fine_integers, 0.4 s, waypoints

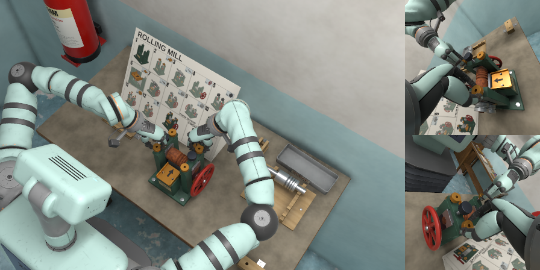R 504 -57 193, -1 0 -100, -54 84 1, 11, tips 18 23 104, 14 55 106, 6 37 53. L 432 48 197, 0 0 -100, -56 83 0, 10, tips 13 -24 104, 13 -55 105, 6 -37 53. Base. Camera 16 -444 1335, 40 31 -86, 59 -80 -1
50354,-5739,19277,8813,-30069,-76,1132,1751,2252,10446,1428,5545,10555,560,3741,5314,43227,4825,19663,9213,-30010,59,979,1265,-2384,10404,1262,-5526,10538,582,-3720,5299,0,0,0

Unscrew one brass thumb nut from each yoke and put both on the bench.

50433,-5763,19216,-13,-31320,73,1905,1304,1746,10451,1332,6143,10563,560,3741,5814,43200,4803,19715,9215,-30018,55,0,1385,-3877,9947,1519,-3904,10029,582,-3677,5324,3,-3,-4
